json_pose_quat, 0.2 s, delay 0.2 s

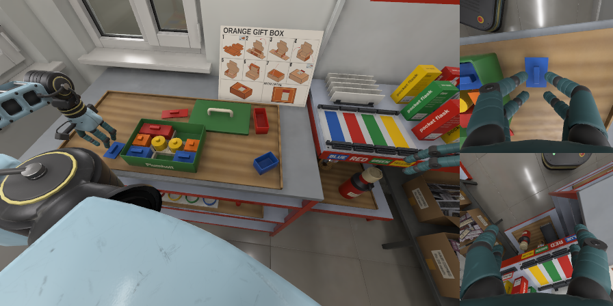R 515 -276 208, 0 0 -100, 0 100 0, 112, tips 19 -66 131, 19 66 131, -19 66 131, -19 -66 131. L 194 622 78, 0 -1 -100, -32 95 -1, 24, tips 18 20 131, 19 -20 131, -19 -20 131, -19 20 131. Base. Head 33 56. Camera 113 39 557, 47 30 -83, 54 -84 0
{"right": {"position": [0.515, -0.276, 0.208], "rotation": [0.001, 0.000, -1.000, 0.001], "gripper": 0.112, "thumb": [0.019, -0.066, 0.131], "index": [0.019, 0.066, 0.131], "middle": [-0.019, 0.066, 0.131], "ring": [-0.019, -0.066, 0.131]}, "left": {"position": [0.194, 0.622, 0.078], "rotation": [0.001, -0.162, 0.987, -0.004], "gripper": 0.024, "thumb": [0.018, 0.020, 0.131], "index": [0.019, -0.020, 0.131], "middle": [-0.019, -0.020, 0.131], "ring": [-0.019, 0.020, 0.131]}, "base": [0.000, 0.000, 0.000], "head": [0.567, 0.972]}

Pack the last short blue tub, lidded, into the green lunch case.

{"right": {"rotation": [0.001, 0.000, -1.000, 0.000]}, "left": {"position": [0.194, 0.621, 0.065], "rotation": [-0.002, -0.162, 0.987, 0.001], "gripper": 0.025, "index": [0.019, -0.021, 0.131], "middle": [-0.019, -0.019, 0.131], "ring": [-0.019, 0.019, 0.131]}, "head": [0.566, 0.971]}
